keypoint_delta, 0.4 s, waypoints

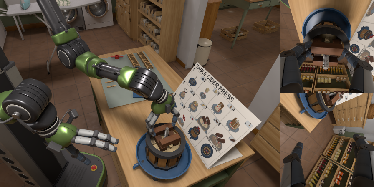R -118 479 273, 76 64 -9, 63 -77 -7, 126, tips 0 -75 146, 12 74 147, -12 74 147. L 95 582 446, 8 98 -16, 92 -1 40, 76, tips 0 46 146, 12 -47 147, -12 -47 147. Base. Camera 773, 0 67 74, 100 -1 0

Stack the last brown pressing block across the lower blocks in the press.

R500500500t500500500i500500500m500500500 L500501500505500503495500498t500503500i500496500m500496500 B500500500
